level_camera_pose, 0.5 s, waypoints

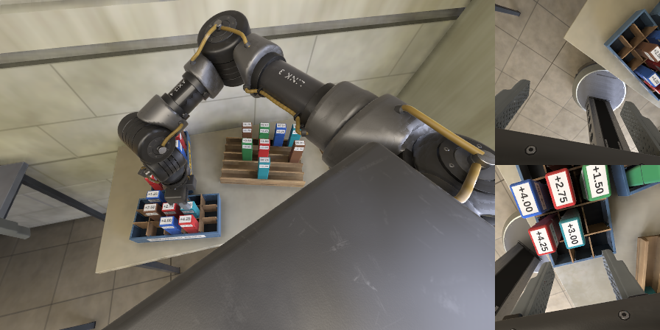R -192 570 245, -1 100 1, -5 -1 100, 59. L -488 383 55, 0 100 0, 82 0 57, 110. Base. Head -35 57. Camera 1620, 0 84 54, 100 0 0
R452642311499600501495499600059 L378596264500600500582500557110 B500500500 E500500

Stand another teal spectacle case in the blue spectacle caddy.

R491640339500600501500499600059
